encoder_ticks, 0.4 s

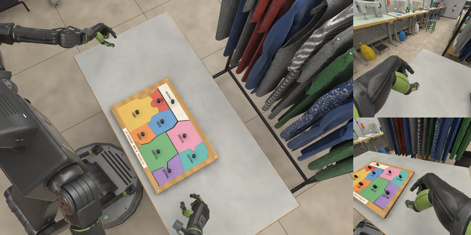R joints -37 45 54 105 102 -77 -5, 293 -449 119, 4 65 -76, 100 -6 0, 17, tips 15 24 125, 15 69 126, 6 43 74, -10 40 66, -22 38 59. L joints 48 73 -65 118 28 -48 117, 518 291 119, 40 -50 -77, -78 -62 0, 17, tips 15 -24 125, 15 -69 126, 7 -43 74, -10 -40 66, -21 -39 60. Torso joints 415. Base. Camera 212 -477 1336, 21 24 -95, 74 -67 0
1632,2561,2662,3241,3211,1178,1996,17,15,24,125,15,69,126,6,43,74,-10,40,66,-22,38,59,2597,2877,1311,3387,2364,1503,3374,17,15,-24,125,15,-69,126,7,-43,74,-10,-40,66,-21,-39,60,415,0,0,2048

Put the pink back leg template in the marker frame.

done
